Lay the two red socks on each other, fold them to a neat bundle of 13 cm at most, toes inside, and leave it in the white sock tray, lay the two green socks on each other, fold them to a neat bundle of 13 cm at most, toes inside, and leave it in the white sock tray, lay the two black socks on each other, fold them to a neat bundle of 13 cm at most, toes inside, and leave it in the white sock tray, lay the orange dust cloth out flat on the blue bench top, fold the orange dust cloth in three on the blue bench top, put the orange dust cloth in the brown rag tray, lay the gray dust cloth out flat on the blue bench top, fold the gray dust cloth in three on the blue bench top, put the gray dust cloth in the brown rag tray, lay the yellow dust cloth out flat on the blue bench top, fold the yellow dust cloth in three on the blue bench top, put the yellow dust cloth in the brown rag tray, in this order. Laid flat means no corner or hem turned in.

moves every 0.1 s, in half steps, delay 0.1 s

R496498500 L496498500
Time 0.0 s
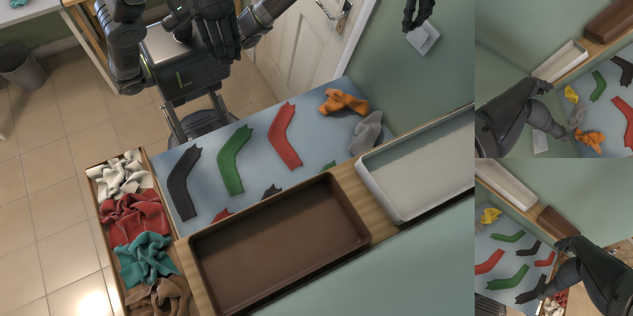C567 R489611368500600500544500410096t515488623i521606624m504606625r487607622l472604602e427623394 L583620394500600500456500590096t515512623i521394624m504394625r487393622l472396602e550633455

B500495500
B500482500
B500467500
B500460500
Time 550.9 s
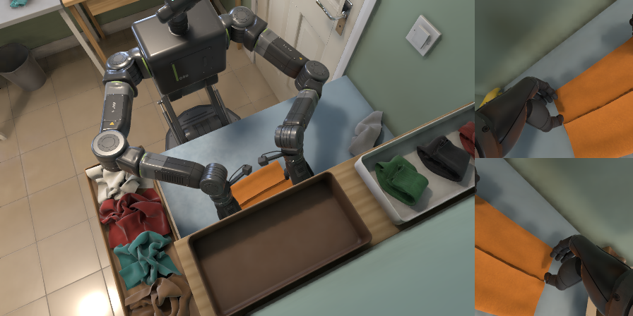C567 R491744303494599509551511415036t515521624i521572625m504572625r488573622l473575609e404688341 L540744332495599509449490586036t515479624i521428625m504428625r487427622l472426609e559712421

R505488487494500497500 L507488489496500498500
R505492492 L505492492496500498500
R502494496
hold
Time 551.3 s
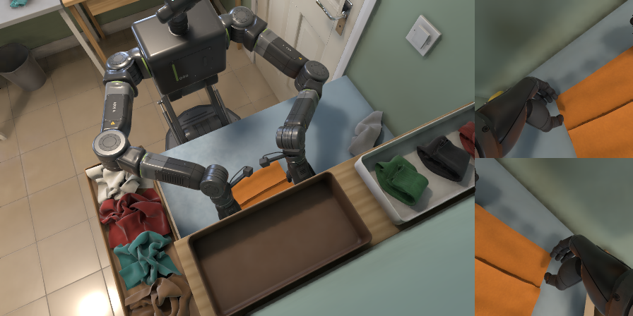C567 R493742300496600506551508414036t515521624i521572625m504572625r488573622l473575609e406688341 L542742329497600506449493586036t515479624i521428625m504428625r487427622l472426609e559711420

hold
hold
R502502496498500498500t500498500i500501500m500501500r500502500l500501500 L503502494t500501500i500498500m500499500r500498500l501498500
R509508489 L505508487498500500500
R514516481498500498500i500501500m500501500l500501500 L510516481l500498500
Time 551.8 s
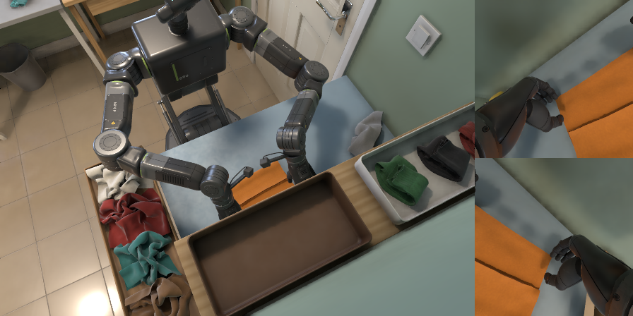C567 R493743300497600506551507414037t515521624i521573625m504573625r488574622l473575609e406688341 L542743328497600506449493586037t515479624i521427625m504427625r487427622l472425609e559711420

R516520478 L513520477496500498500t500501500
R516520478496500498500 L511520477
R514518481 L508518479
R509520487 L507516487
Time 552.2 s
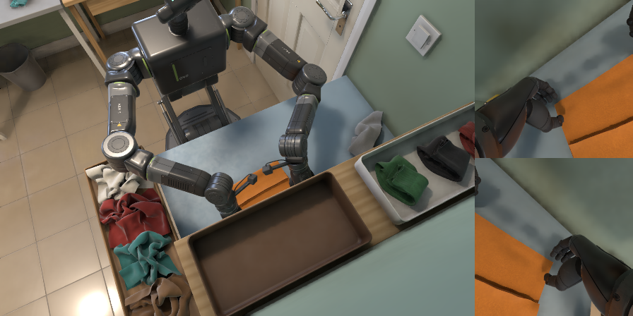C567 R497747295498600504551505414039t515520624i521574625m504574625r488575622l472576609e410691341 L545747324498600504449495586038t515480624i521426625m504427625r487426622l472423609e557713418

R505518492 L505516492
R502516498 L500516498498500500500
R500516500 L500516500
R498516502 L498516502
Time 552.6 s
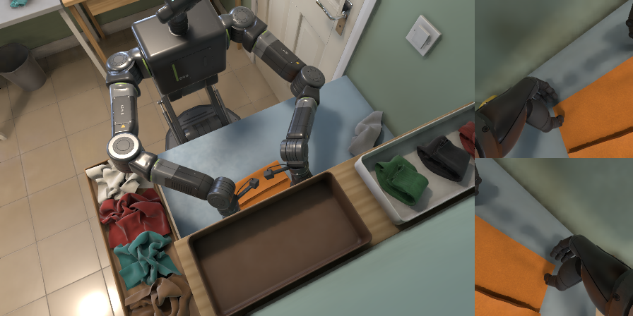C567 R498751293498600504551505414039t515520624i521574625m504574625r488575622l472576609e412693342 L546751322498600504449496586038t515480624i521426625m504427625r487426622l472423609e556714417

R498514502 L500516502e498502500
R498512502 L500512502
R500510502 L500510502
R500508502 L498508502
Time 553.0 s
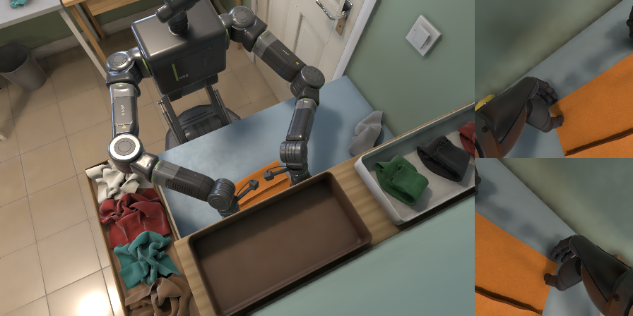C567 R498754293498600504551504414039t515520624i521574625m504574625r488575622l472576609e413695342 L546754322498600504449496586038t515480624i521426625m504427625r487426622l472423609e556715417

R498506502 L498504502
R498502502 L498500500
hold
hold
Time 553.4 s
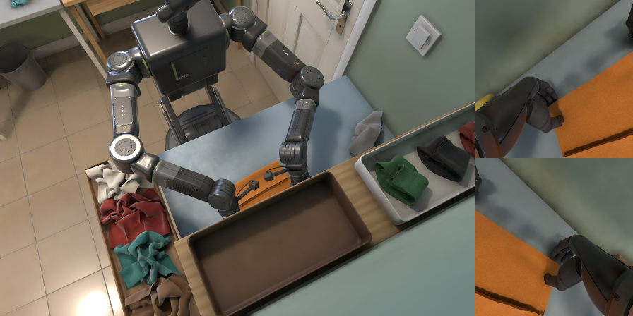C567 R498755293498600504551504414039t515520624i521574625m504574625r488575622l472576609e413696342 L546755322498600504449496586039t515480624i521426625m504427625r487426622l472423609e555716417

hold
R498500504t501505500i500495500m500495500r500495500l500494500 L498498504t500495500i500504500m500504500r500506500l500505500
R495500506 L497498506
R495500508498500500500i500495500m500495500r500495500 L495498508i500504500m500504500r500506500l500505500
R495500508t500504500i500495500m500495500r500494500l500495500 L495498508498500498500t500496500i500504500m500504500r500506500l500505500
R495500508i500495500m500495500r500494500l500495500 L497498508t500496500i500504500m500504500r500506500l500505500
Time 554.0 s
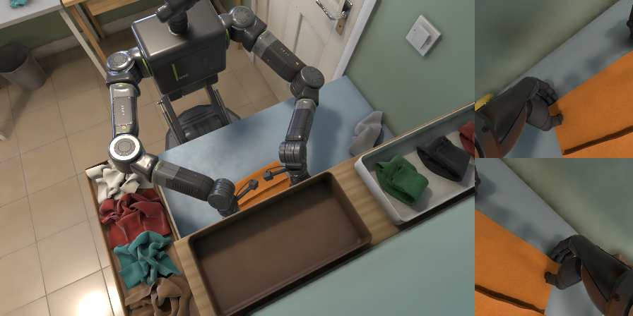C567 R498755294498600503551504414031t515523624i521570625m504569625r488570622l472570609e412695342 L545755322498600503449496586031t515476624i521430625m504430625r487431622l472428609e556716418

R495498508t500503500i500495500m500495500r500494500l500495500 L497498508t501496500i500504500m500504500r500506500l500505500
R495498508t500503500i500494500m500495500r500494500l500495500 L497498508t500496500i500504500m500504500r500506500l501505500
R495500508498500500500t500503500i500494500m500495500r500494500l500495500 L495498508498498500500t500496500i500504500m500504500r500506500l501505500
R495500508t500503501i500494500m500495500r500494500l500495500 Lt500496500i500504500m500504500r500506499l500505500
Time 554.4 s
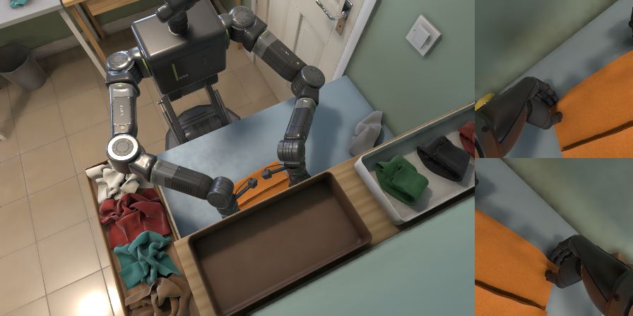C567 R497755295498600503551504414021t515527624i521564626m504563625r488563622l472564609e411695341 L545755324499600503449497586022t515472624i521435625m504435625r487438622l472434609e556717419

R495500508498500498500t500503501i500493500m500495500r500494500l500495500 L495498506498500500500t500496500i500505500m500504500r500506499l500505500
R495498508498500498500t500503501i500494500m500495500r500494500l500495500 L495498506t500496500i500505500m500504500r500506500l500505500
R495500508t500505500i500493499m500495500r500494500l500495500 L495498508498500498500t500495500i500505500m500505500r500505500l500505500
R495500508496500500500t500505500i500492499m500495500r500494500l500495500 L495498508496500498500t500495500i500505500m500505500r500505500l500505500
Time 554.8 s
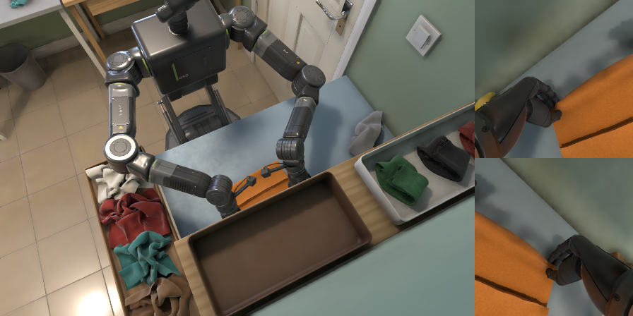C567 R497755296499600502551502414010t515532625i521557626m504557625r488555622l472558609e409695341 L544755324499600502449498586012t515467624i521440625m504440625r487446621l472441609e557717420

R495500508t500506500i500493499m500495500r500494499l501495500 L495498508t500495500i500506500m500505500r500506500l500505500
R495500506498500498500t500506500i500493499m500494500l501495500 Lt500494500i500506500m500505500l500505500
Rt500507499i499493498m500493499l501495500 Lt500493499i499508499m500506499l500505500
Rt500509498m500496498r500499500l500497500 Li499509498m500506499l500504500
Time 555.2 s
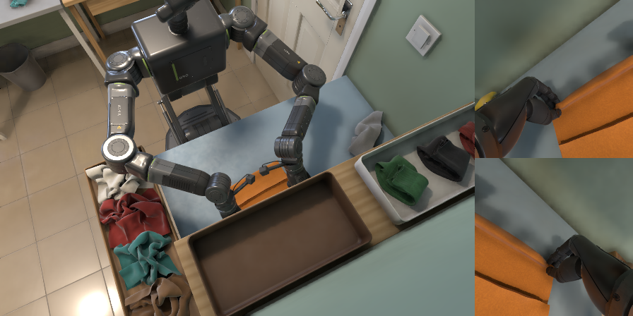C567 R496755297500600500551500414003t515535626i522552626m504553627r488548621l473551609e407695341 L543755325500600500449500586006t515465625i522443627m504444626r487453622l472448609e558717421

Rt502522493i498488496m501493496 Lt500497499i499505499m500507499
Rt503532486i498482492m501490494 Lm500507499
Rt504535484i498480491m501489494 Lt501493498i500506498m500503498
Lt502481494i499511496m501504497
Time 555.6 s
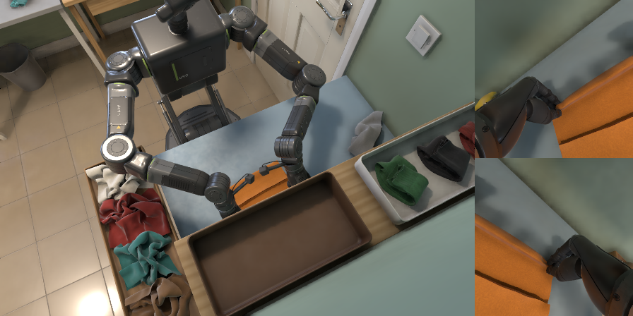C567 R496755297501600500551500414000t515536625i521551626m504552627r488547621l472549609e407695341 L543755325500600500449500586005t514466626i521445627m504448627r487453622l472451609e558717421

Lt503470489i498517494m501507496
Rm501488494 Lt504463484i498520491m501510495
hold
Rm502488494 Li500521491
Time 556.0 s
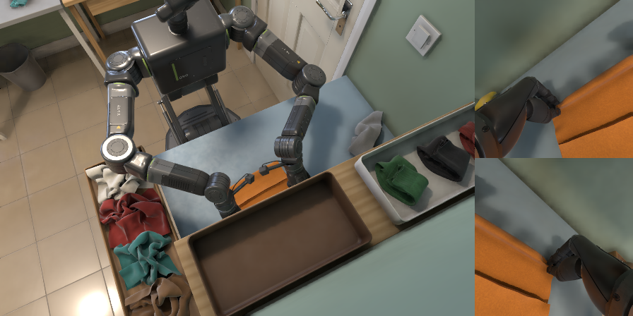C567 R496755297501600500551500414000t515537625i521551626m501551626r488547621l472549609e407695341 L543755325499600500449500586001t514462625i519445627m504448626r487453622l472451609e558717421

Rt504534484 Li500522491
hold
hold
R498500502 L500498502498500498500
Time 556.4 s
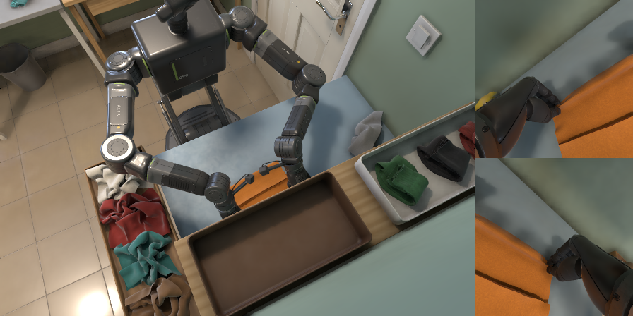C567 R496755297501600500551500414000t515537625i521551626m503551626r488547621l472549609e407695341 L543755325499600500449500586000t514461625i521446627m504448626r487453622l472451609e558717421

R498496502498500500500 L500494502
R498490502 L500490504498500498500
R498486502496500500500 L500484504
R498484502 L500482504496500498500
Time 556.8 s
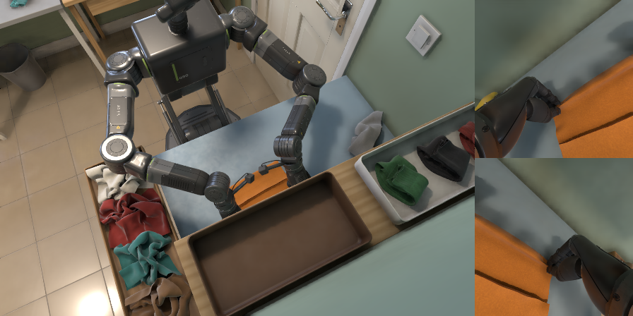C567 R496754297501600499551499414000t515537625i521550626m503551627r488547621l472549609e407694341 L543754326501600499449501586000t514461625i521446627m504448626r487453622l472451609e558717421

R496484504 L498482502
R498484504498500498500 L498486502
R498486504 L498486502498500500500
R498490502 L498490504
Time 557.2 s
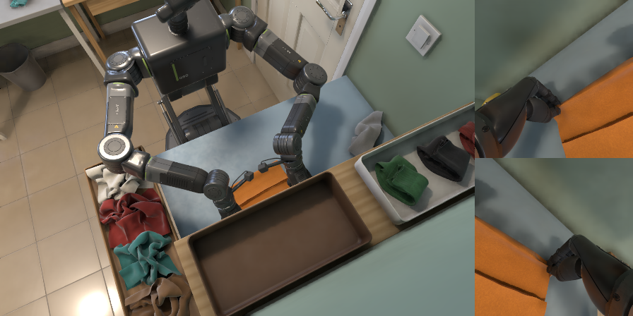C567 R496751297502600498551497414000t515537625i521550626m503551627r488547621l472549609e406693341 L543751326501600498449503586000t514461625i521446627m504448626r487453622l472451609e559716421

R498492502498500500500 L500492504
hold
hold
hold
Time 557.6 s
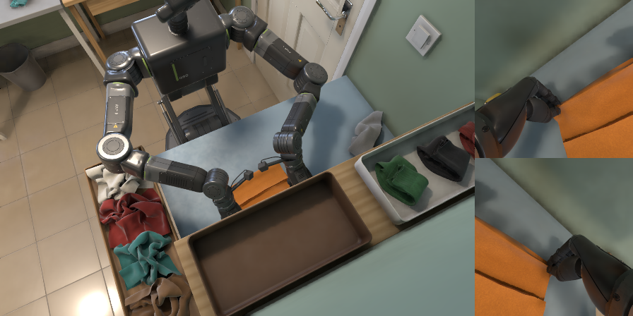C567 R496750297502600497551497414000t515537625i521550626m503551627r488547621l472549609e405692341 L543750326501600497449503586000t514461625i521446627m504448626r487453622l472451609e559716422

R498492504498500498500 L498492504498500498500
R495486508 L495486508496500498500
R493480513494500497500 L493480513494500497500
R490478517494500497500 L490478517494500495500
R488478519492500495500 L490478519494500495500
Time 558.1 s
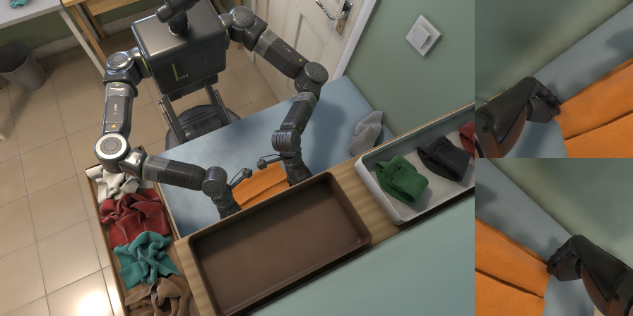C567 R495748299503600495551494414000t515537625i521550626m503551627r488547621l472549609e403691341 L542748327503600494449506586000t514461625i521446627m504448626r487453622l472451609e560716423

R488480519494500495500 L488480519492500495500
R486482519492500495500 L488482521492500497500
R488484521492500497500 L487484523494500497500
R486484523494500497500 L487484523494500495500e511494511
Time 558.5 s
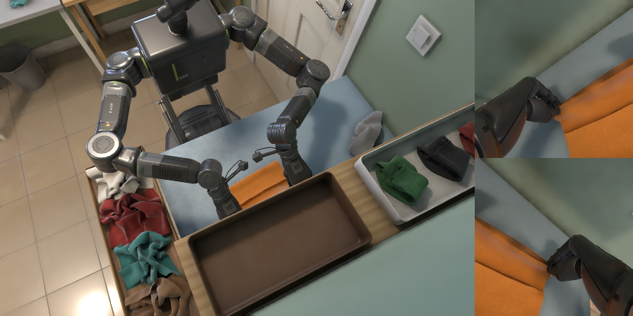C567 R493744302506599490551489415000t515538625i521550626m503551627r488547621l472549609e399689341 L540744330506599490449511585000t514461625i521446627m504448626r487453622l472451609e562716425

R485486525494500495500 L485486525492500495500
R485488525492500495500 L485488525492500495500
R485492527492500495500 L485490525494500497500
R485496527494500497500 L485496527494500497500
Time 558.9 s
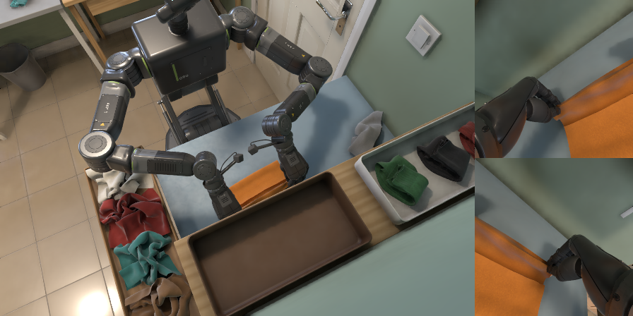C567 R491742306509599486551483415000t515538625i521550626m503552627r488547621l472549609e395689341 L538742334509599485450517585000t514461625i521446627m504448626r487453622l472451609e564715428

R483500524494500497500e482494502 L485500527492500495500
R483504524492500497500e482496502 L485504527492500495500
R483504524492500495500e486506500 L483504524492500495500
R485510527494500495500e484510500 L485510525494500495500
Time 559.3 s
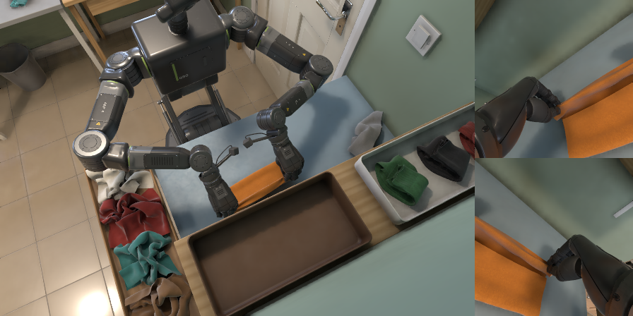C567 R487742311512597480550477417000t515538625i521551626m503552627r488547621l472549609e390688341 L535742340511597480450523584000t514461625i521445627m504448626r487453622l472451609e566717432

R487510525494500495500e486510500 L485510525494500495500
R487510523492500497500e486510500 L487510523492500497500
R486514523492500497500 L487514523492500497500
R488516521494500497500 L490516519494500495500
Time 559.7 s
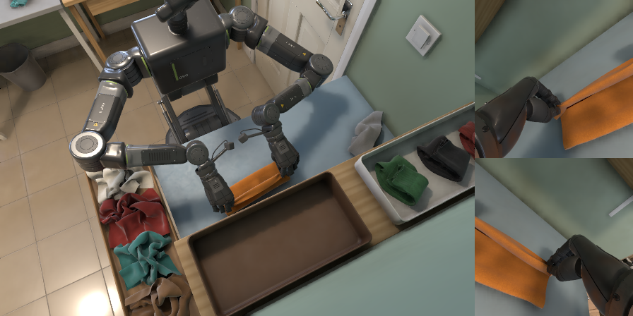C567 R485744315514596477549473418000t515538625i521551626m503552627r488547621l472549609e388690341 L533744343514596476451528583000t514461625i521445627m504448626r487453622l472451609e566719434

R488518517494500495500 L490516517494500495500
R490518515494500495500 L490518517
R490518515 L490518515496500498500
R495512512496500498500 L493514511496500498500
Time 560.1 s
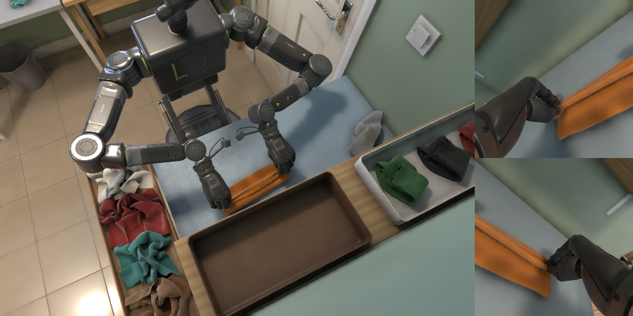C567 R483748318517595473549468419000t515538625i521551626m503552627r488547621l472549609e386693341 L531748347516595473452532582000t514461625i521445627m504448626r487453622l472451609e566722436

R495510508 L495510510496500498500
R498506504 L497504506
hold
hold
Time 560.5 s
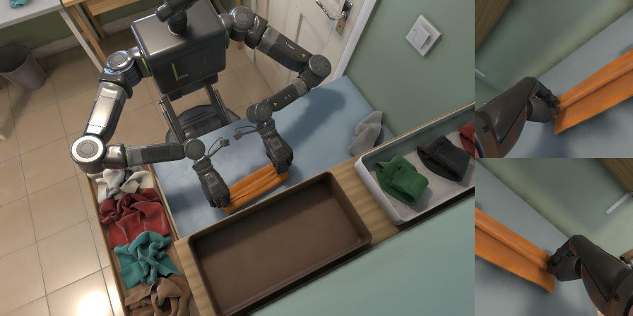C567 R482750320518594471548466419000t515538625i521551626m503552627r488547621l472549609e385695341 L530750348517594471452534581000t514461625i521445627m504448626r487453622l472451609e566724437

hold
L500500500
R500500500 L502500496
R502500496 L505500494
R503502494 L505500494
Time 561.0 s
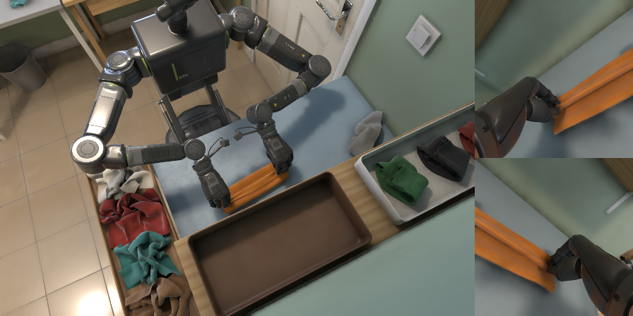C567 R483751319518594471548466419000t515538625i521551626m503552627r488547621l472549609e385695341 L530751347517594471452534581000t514461625i521445627m504448626r487453622l472451609e566724437

R503502494 L505500494
R502502496 L503502494
R502500496 L502500496
L502500496
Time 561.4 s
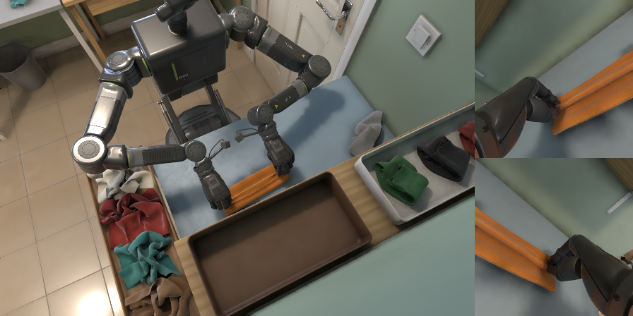C567 R483751318518594471548466419000t515538625i521551626m503552627r488547621l472549609e386696341 L531751346517594471452534581000t514461625i521445627m504448626r487453622l472451609e566724437

hold
R500500500
hold
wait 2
R498498502t503529487i498483493m502491495r500502501l499502500 L498498504t504471487i498519492m501508495r500497500l500498500
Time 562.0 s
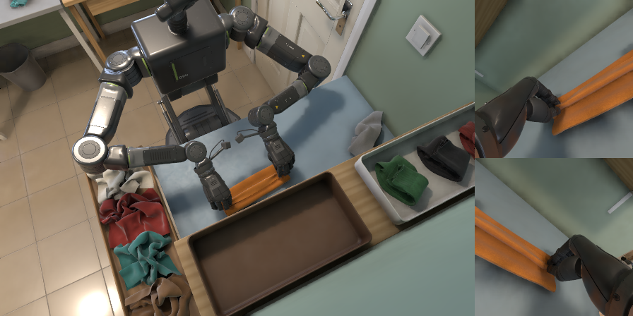C567 R484751318518594471548466419000t515538625i521551626m503552627r488547621l472549609e386696341 L531751346517594471452534581000t514461625i521445627m504448626r487453622l472451609e566724437

R498496504502500502500t501512494i500499499m501502498r499511501l499508501 L498498504502500502500t502488494i500503498m500497498r500493500l498492501
R495496506504500502500t500493499i500512501m501514499r499520501l499519501 L497496506504500502500t500509499i499490499m500487499r499483501l499482501
R497494508504500502500t499485500i499517501m500517499r500520500l500520500 L497494508506500503500t500516500i496484500m500483501r500482500l499481500
R495494508506500503500t499481501i498517500m500515499l501514499 L495494510506500503500t501520501i498487498m500484500r501487500l502485499
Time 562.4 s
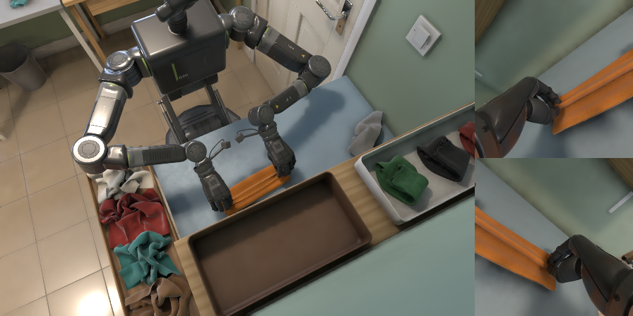C567 R483751318517595473549468419006t516538623i522557626m504560626r487561622l471561610e386695341 L531751346516595472452532581007t515463623i523441626m504440625r487442622l471439610e566724437

R495492510506500505500t500488500i498516497m500509499r501506499l501507499 L493492509506500505500t500513501i498489499m500492500r501492499
R495492510506500505500t500496500m500503500l501503500 L493492509506500505500t500504500i499496499m500498499r500494500l501496499
R495492512508500505500i499507497 L493492509508500505500t500499500r500496500e503488494
R493494511508500505500t500501500i501499500m500499500r500501500 L493494509508500503500l500499500
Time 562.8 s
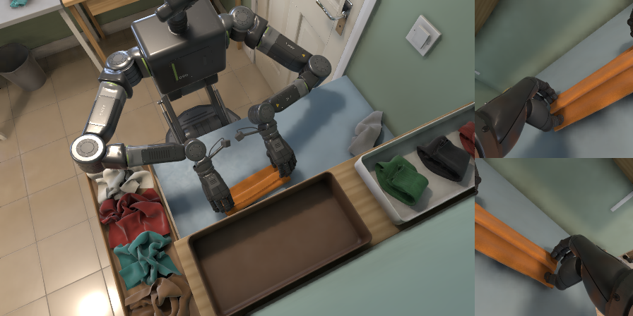C567 R482750320514596477550474417036t515522624i520576624m504571625r488570621l472572610e386693341 L530750348513596477451526583034t515478625i521429625m504429625r487430622l472427609e566722436

R493494511508500505500t500505500i501500502r500499500l500499500 L493494511508500503500
R493494511508500505500t500510498i501497501m500499499 L493492513508500505500
R493492513508500503500t501513497i500496500m500498499 L493490513508500505500
R493492513508500503500t501511497i500495499m500497499r500499500l500498500 L493492513508500505500
